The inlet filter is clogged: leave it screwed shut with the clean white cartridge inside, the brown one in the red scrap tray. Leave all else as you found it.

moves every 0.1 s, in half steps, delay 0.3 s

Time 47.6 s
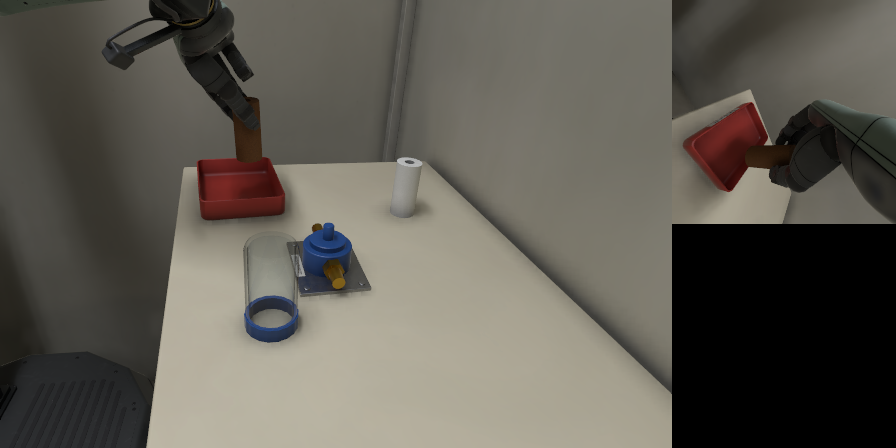C529 R464547415550583525454500589031t520528648i531579650m508578650r486552568e371501396

R498512500
R500504498
R500500500
hold
R500502500
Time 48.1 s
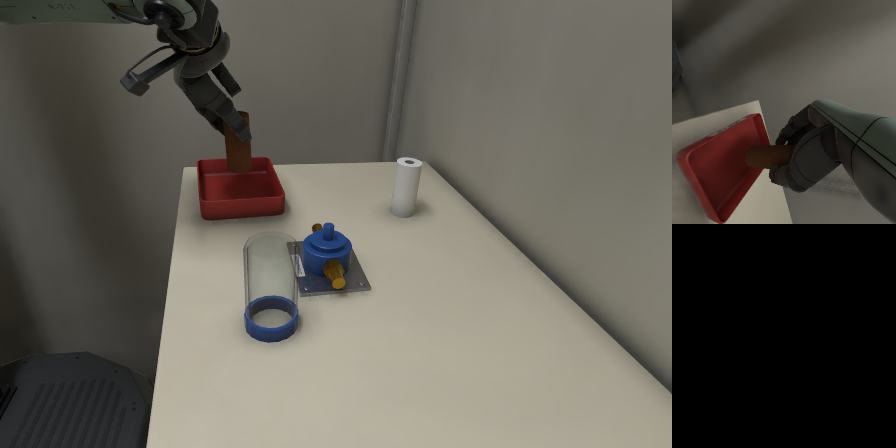C529 R460554420546583531444500583031t520528648i531579650m508578650r486552568e370501397

R500508500
R500518500
R500532500
R500540500
R498536500
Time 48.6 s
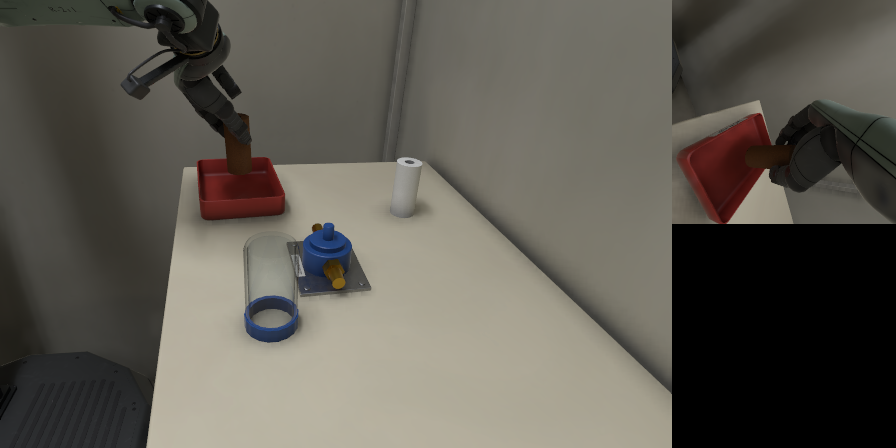C529 R460556420546583531444500583031t520528648i531579650m508578650r486552568e371501397

R500528500
R500518500
R500510500
hold
hold
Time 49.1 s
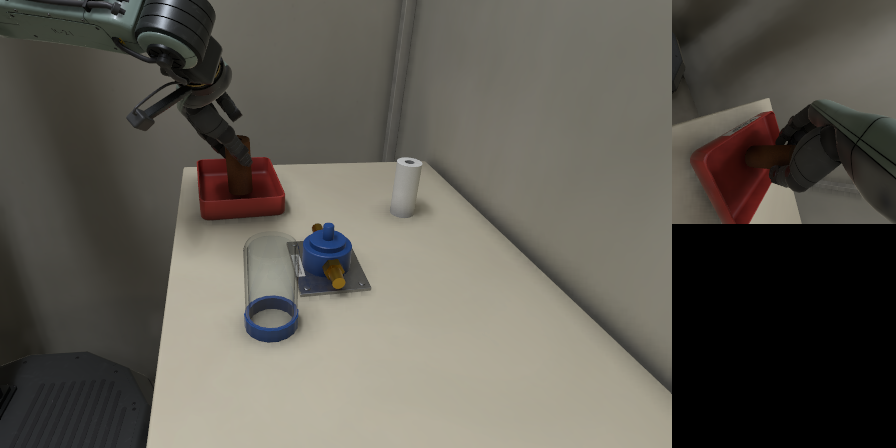C529 R460565420546583531444500583031t520528648i531579650m508578650r486552568e372501396

R498500500500502500500t501515497i499491498m500493497
Rt500505499i500497499m500497499
R500500500500504500500t500499500i500501500m500501500
hold
R500500500500502500500i500501500m500501500
